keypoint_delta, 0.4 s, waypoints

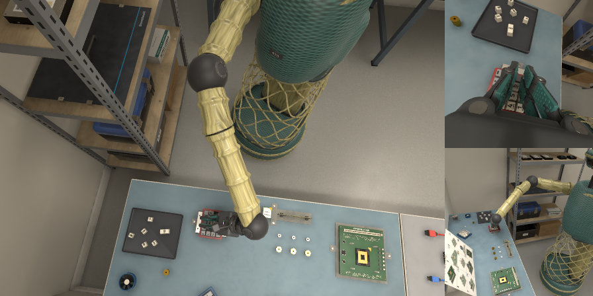R -55 1043 69, -68 72 9, 13 0 99, 14. Base. Camera 1109, 0 94 33, 100 0 0

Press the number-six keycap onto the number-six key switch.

R499512500502501514498501486 B500500500
